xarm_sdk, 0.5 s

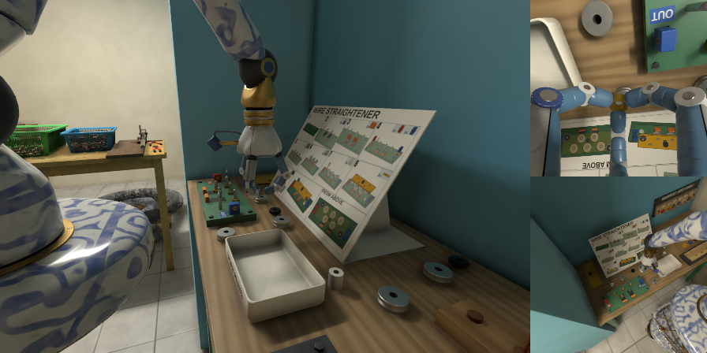R 442 124 84, 2 -1 -100, 64 77 1, 15, tips 0 -16 132, 14 8 132, -14 7 132. Base. Camera 281 -360 280, 32 90 -29, 94 -33 1
arm.set_servo_cartesian([442.1, 123.6, 84.3, 179.6, 1.0, 139.9])
arm.set_gripper_position(92)
arm.move_thumb(0.0, -15.9, 131.9)
arm.move_index(13.8, 7.7, 131.7)
arm.move_middle(-13.6, 7.2, 132.1)
base.move(0.0, 0.0, 0.0)

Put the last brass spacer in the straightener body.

arm.set_servo_cartesian([391.0, 260.7, 76.0, 179.2, 0.4, 139.7])
arm.set_gripper_position(3)
arm.move_thumb(0.0, -13.3, 130.6)
arm.move_index(10.0, 5.9, 129.4)
arm.move_middle(-9.6, 5.5, 129.7)
base.move(0.1, -0.1, 0.0)
